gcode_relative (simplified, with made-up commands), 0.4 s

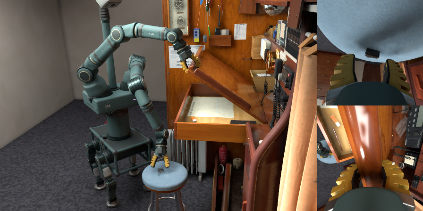R 653 208 1075, 34 34 -88, 62 62 48, 37. L 559 20 490, 44 -41 -80, 68 73 0, 61. Camera 1786 -706 1410, -80 48 -35, 53 84 -5

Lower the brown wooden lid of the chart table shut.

T1 G91 G1 X-0.4 Y-0.1 Z-0.5 A0.0 B0.0 C0.0 S0.0
T2 G91 G1 X-18.7 Y-72.3 Z35.9 A3.1 B4.7 C-6.2 S60.3
